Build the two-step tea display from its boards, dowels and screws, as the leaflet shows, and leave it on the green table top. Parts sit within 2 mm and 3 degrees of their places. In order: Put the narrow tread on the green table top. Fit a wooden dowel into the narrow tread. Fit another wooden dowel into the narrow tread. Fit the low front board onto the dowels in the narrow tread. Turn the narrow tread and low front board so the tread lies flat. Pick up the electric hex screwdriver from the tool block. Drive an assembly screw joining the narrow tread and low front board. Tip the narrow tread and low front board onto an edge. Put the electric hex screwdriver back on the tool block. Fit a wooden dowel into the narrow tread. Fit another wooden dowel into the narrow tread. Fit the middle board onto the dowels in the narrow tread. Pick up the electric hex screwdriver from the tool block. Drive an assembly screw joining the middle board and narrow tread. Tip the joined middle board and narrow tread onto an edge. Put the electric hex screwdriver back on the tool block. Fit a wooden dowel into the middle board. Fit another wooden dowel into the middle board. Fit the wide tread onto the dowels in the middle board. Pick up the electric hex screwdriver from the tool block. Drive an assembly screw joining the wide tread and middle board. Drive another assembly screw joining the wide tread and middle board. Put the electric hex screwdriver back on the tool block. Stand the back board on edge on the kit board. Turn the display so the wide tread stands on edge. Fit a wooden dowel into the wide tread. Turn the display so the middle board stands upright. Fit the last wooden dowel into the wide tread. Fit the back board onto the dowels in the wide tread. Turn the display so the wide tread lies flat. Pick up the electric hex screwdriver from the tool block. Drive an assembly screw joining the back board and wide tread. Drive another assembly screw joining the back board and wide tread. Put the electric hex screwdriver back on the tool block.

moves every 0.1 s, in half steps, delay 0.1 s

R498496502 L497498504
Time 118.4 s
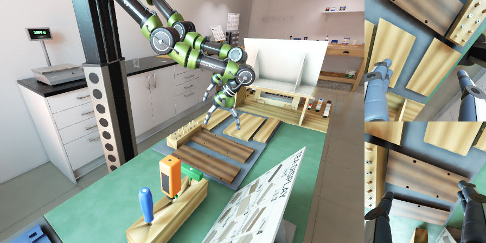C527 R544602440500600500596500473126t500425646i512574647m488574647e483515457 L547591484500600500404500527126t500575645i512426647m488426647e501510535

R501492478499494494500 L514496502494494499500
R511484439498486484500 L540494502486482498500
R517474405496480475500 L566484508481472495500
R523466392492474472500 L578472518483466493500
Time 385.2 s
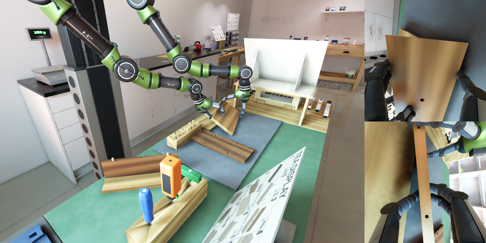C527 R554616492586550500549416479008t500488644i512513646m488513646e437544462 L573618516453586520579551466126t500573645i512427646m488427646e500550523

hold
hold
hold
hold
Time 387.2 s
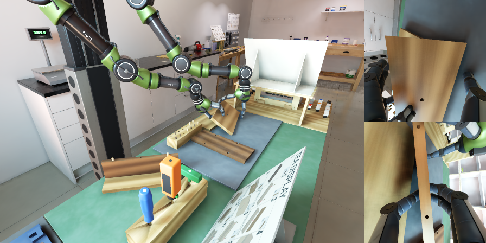C527 R554616492586550500549416479008t500488644i512513646m488513646e437544462 L573618516453586520579551466126t500584640i512419642m488419642e500549523

R498492500 L502496498t500502498
R491466503 L518470491t500502499
R481436503 L533436483
R466416497498504498500 L531410470500504498500t500498501
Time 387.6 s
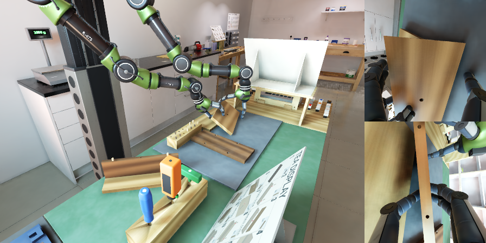C527 R553615492586551500550416479008t500488643i512513646m488513646e436545462 L574617516452586520579552466126t500586639i512419642m488419642e501549523

R452412483497508495500t500535475m500466480 L508406459499512496500t500496502
R433424459493514493500t500534477i500464478m500465479 L468418443497522491500
R418440439491520491500 L434434431496532489500
R411458424489524490500 L411448424496538489500
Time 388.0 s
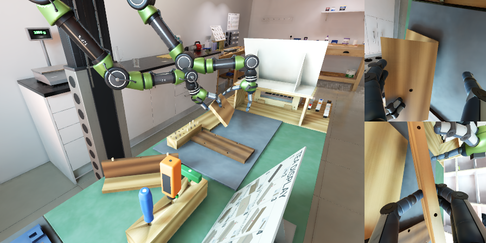C527 R546600490587550496548415479007t500490642i512514647m488514647e424553459 L577602509456587522578549461126t500583641i512419642m488419642e502548520

R409466419488526488500 L403454420496540489500t500497502i500504503m500504503
R411472418488526488500 L401458418496540489500t500490504i500512504m500512504
R410476417488528488500 L401462418494540489500t500490504i500513504m500513504
R410480417488528488500t500533478i500463477m500464478 L399468418494542489500t500491503i500511502m500511502
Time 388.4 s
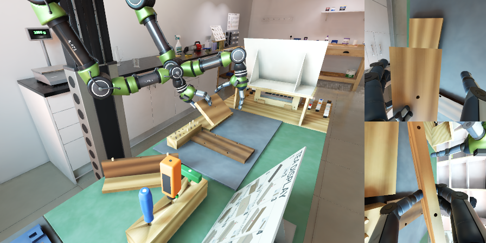C527 R530594475587544480540411479007t500490642i512514647m488514647e407561453 L561593495469591529570542442126t500579643i512423645m488423645e486556517

R408484417488528488500 L399470418494542487500t500488501i500512500m500512500
R408488415488528488500 L397474417494542487500t500487500i500512500m500512500
R408490415488528488500 L397476417494542487500t500489500i500511500m500512500
R408492415488526488500 L397478417494542489500t500489500i500512500m500512500
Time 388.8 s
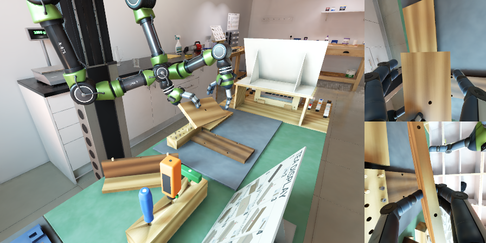C527 R514591460585537462531407479007t500489642i512514647m488514647e392564448 L544587480486594532555534424107t500564646i512440647m488440647e472561516

R408494417488526488500 L399480418494540489500t500488500i500512500m500512500
R408496415485528490500t500532479m500464477 L399482418494540489500t500488500i500512500m500512500
R408498415485528490500 L399484420494542487500t500489500i500512500m500512500
R408500415486528488500 L399486420494542487500t500488500i500512500m500512500
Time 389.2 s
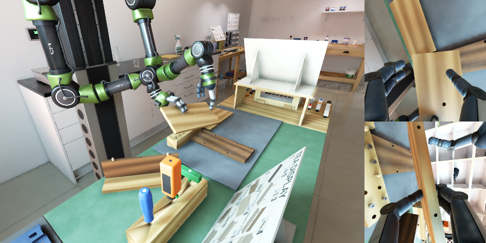C527 R497590444579529446523404482007t500489642i512514647m488514647e376565442 L526584465501595530536528411079t500550646i512454647m488454646e462563517

R410504417488526488500 L401488420494542487500t500488500i500512500m500512500
R410506417488526488500 L401490420494540489500t500488500i500512500m500512500
R409508419487526490500 L401494420494542489500t500488500i500512500m500512500
R409512419487528490500 L401496420494542487500t500488500i500512500m500512500
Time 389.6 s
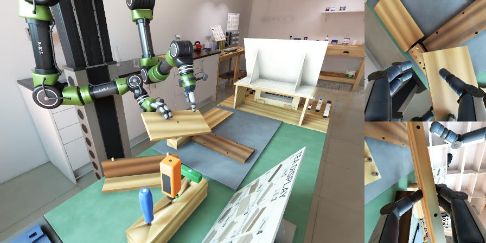C527 R481591428571519432514402487007t500489642i512513647m488514647e362563437 L508582450517595525513523403051t500536646i512468647m488468647e456564518

R411516420487528490500 L399502420494542487500t500487500i500511500m500511500
R411520420486526488500 L401506420494542487500t500494498i500505499m500504499
R411524420485526490500 L401512420492542489500t500480492i500516495m500515495
R411530420487526490500t500532480i500463476 L401516422492542489500t500494498i500505499m500505499
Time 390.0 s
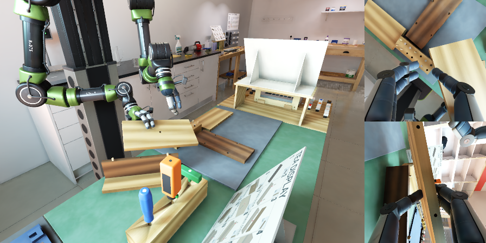C527 R465593413559510420507400493007t500489642i512513647m488514647e350560435 L491582435531594515489520403024t500522645i512480647m488480646e453564518

R418530427489524490500 L408518427494538489500t500484494i500513496m500513496
R445520451491516493500 L437512452495526493500t500504502i500498501m500498501
R473508478 L469506477t500508504i500493502m500494502
L492502497498504500500t500511505i500491503
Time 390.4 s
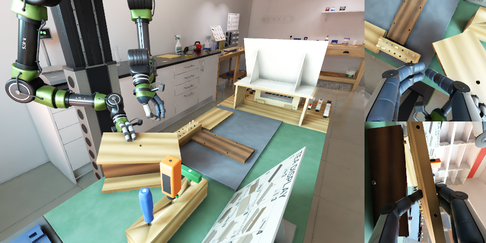C527 R450598399547501412501400499008t500489642i512513647m488514647e341556438 L475584422540592504468518407000t500508640i512491643m488490643e450564515

Rt500532481m500463476 Lm500495502
hold
R499498504
L500498502
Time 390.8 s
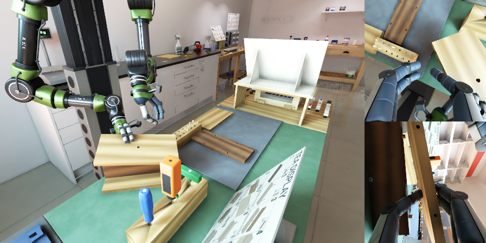C527 R449599399546500411501400500008t500489642i512513647m488514647e341556439 L474585421540592503466518408019t500519645i512482646m488483646e450564515

hold
hold
hold
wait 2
R499496504 L501500506
